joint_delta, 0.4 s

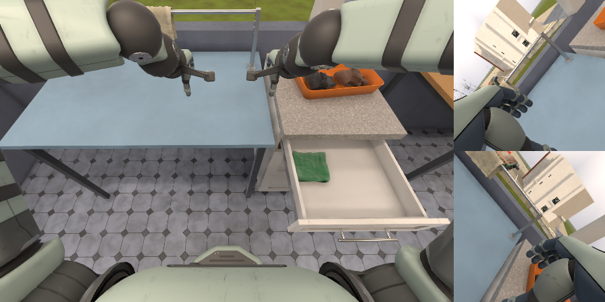R joints 152 15 37 109 40 2 -2, 566 -119 1143, 22 0 -98, 98 -1 22, 66, tips 12 0 104, 18 78 105, 3 78 105, -11 79 102. L joints 135 25 65 105 64 11 -12, 566 104 1143, 22 0 -97, -97 1 -22, 66, tips 12 0 105, 18 -78 106, 4 -79 105, -10 -79 102. Torso joints 756. Base. Head 0 57. Camera 124 2 1475, 54 0 -84, 0 -100 0

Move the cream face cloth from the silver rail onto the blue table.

R501502498501500499497500t500501500i500500500m500500500r500500500 L500496501499501499502499t500500500i500500500m500500500r500500500 B501575500
